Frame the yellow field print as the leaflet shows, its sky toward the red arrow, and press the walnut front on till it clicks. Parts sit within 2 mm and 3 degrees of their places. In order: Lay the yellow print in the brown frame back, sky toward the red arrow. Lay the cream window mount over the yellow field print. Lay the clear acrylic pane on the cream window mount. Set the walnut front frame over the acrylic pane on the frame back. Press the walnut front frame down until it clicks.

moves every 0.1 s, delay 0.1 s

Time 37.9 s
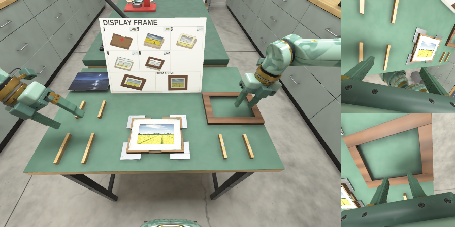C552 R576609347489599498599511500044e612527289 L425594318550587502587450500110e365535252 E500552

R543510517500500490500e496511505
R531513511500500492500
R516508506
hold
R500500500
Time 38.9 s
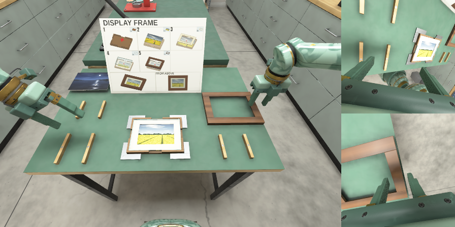C552 R589618354499600500600501500044e610533292 L425594318550587502587450500110e365535253 E500552

R499514502501500500500
R500507500
hold
hold
hold
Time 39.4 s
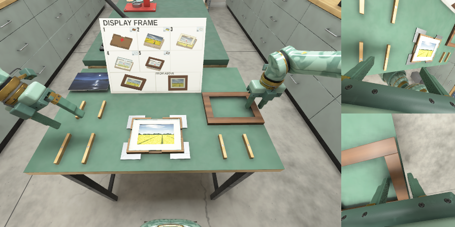C552 R589622355499600500600501500044e609536292 L425594318550587502587450500110e365535252 E500552

R501499500500500500460
R501499500500500500460
R500500499500500500465
hold
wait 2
R499487499
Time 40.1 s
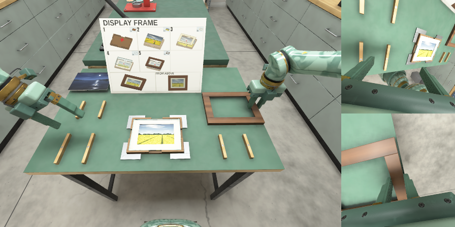C552 R589621355499600500600501500027e609536292 L425594318550587502587450500110e365535252 E500552

R496475497
R485472488
R472477477
R461485471
R456493471499500500500
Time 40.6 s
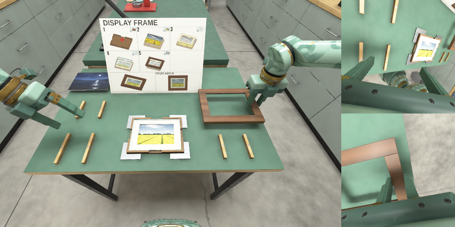C552 R576610345501600501600499500027e613527289 L425594318550587502587450499110e365535253 E500552

R452498472498499499500
R451499474
R450499476498500500500e480495514
R450499478e476496516
R450499481
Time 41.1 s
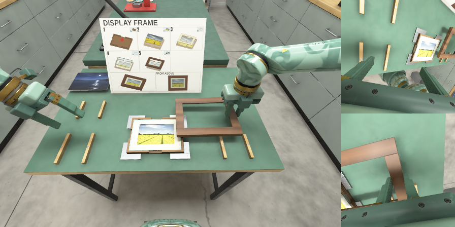C552 R550610332503600498600497500027e604524295 L425594318550587502587450500110e365535252 E500552

R448499482499500500500
R447499484
R447500486
R447501489499499501500
R448502491
